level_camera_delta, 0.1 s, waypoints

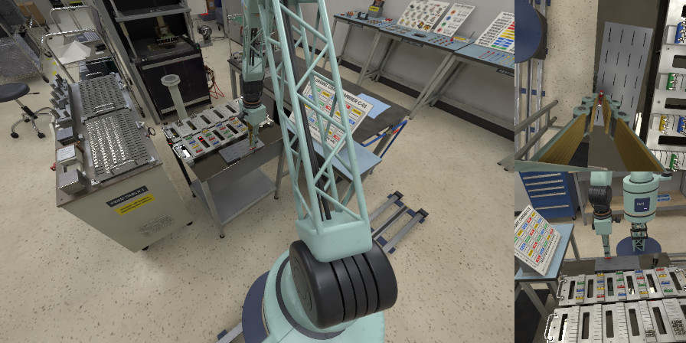R -24 735 817, 0 100 0, -57 0 82, 13. Camera 795, 0 77 64, 100 0 0

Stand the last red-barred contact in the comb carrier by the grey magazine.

R500509501501499500500
